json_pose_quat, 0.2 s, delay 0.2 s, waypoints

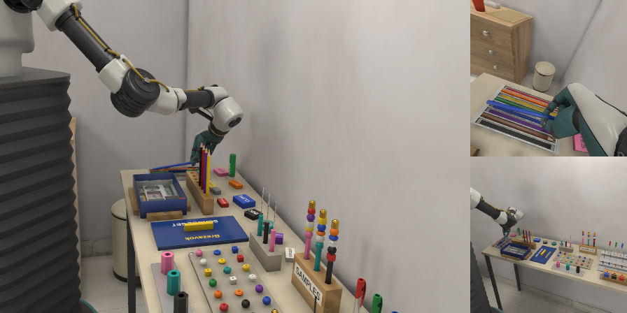R 377 -401 49, -26 26 -93, 76 65 -3, 0, tips 15 37 124, 17 55 125, 7 45 63, -10 43 56, -22 42 51. Base. Camera -801 -1120 494, 86 42 -29, 45 -89 5
{"arm": {"position": [0.377, -0.401, 0.049], "rotation": [0.176, -0.411, -0.892, -0.065], "gripper": 0.000, "thumb": [0.015, 0.037, 0.124], "index": [0.017, 0.055, 0.125], "middle": [0.007, 0.045, 0.063], "ring": [-0.010, 0.043, 0.056], "little": [-0.022, 0.042, 0.051]}, "base": [0.000, 0.000, 0.000]}

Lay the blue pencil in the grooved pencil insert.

{"arm": {"position": [0.376, -0.401, 0.038], "rotation": [0.175, -0.412, -0.892, -0.063], "thumb": [0.017, 0.047, 0.121], "index": [0.018, 0.044, 0.121], "ring": [-0.011, 0.042, 0.056], "little": [-0.021, 0.042, 0.051]}}
